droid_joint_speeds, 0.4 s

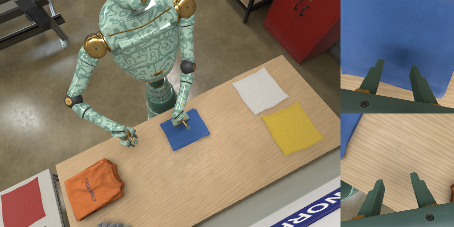R joints 31 55 -57 97 80 -77 12, 401 -320 1003, 13 12 -98, 70 -71 1, 46. L joints 33 -9 -53 44 44 -91 71, 404 15 893, 0 9 -100, -1 -100 -9, 45. Torso joints 578. Base. Camera 795 -138 2189, -36 8 -93, 44 89 -9

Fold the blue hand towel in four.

[-0.01, 0.01, 0.00, -0.01, 0.01, 0.02, -0.03, 0.59, 0.01, -0.02, 0.00, -0.03, -0.01, 0.01, 0.00, 0.59, 0.000, 0.000, -0.069, -0.005]
